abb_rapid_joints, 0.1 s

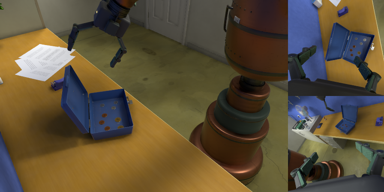R joints 54 53 -29 80 -66 84 -43, 593 -127 363, -4 80 -60, 95 -15 -26, 138. L joints 109 70 -116 78 -79 43 -46, 751 365 313, 54 4 -84, -81 -26 -53, 138. Torso joints 411. Camera 524 958 653, 6 -76 -64, -100 -8 0
T_ROB_R: MoveAbsJ [54.0,52.5,-28.6,80.4,-66.0,83.7,-42.8], vmax, fine, tool0;
T_ROB_R: g_MoveTo 138.0;
T_ROB_L: MoveAbsJ [108.7,70.4,-116.4,78.4,-79.4,43.3,-45.7], vmax, fine, tool0;
T_ROB_L: g_MoveTo 137.6;
Set_torso [411.0];

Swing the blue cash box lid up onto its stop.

Stop;
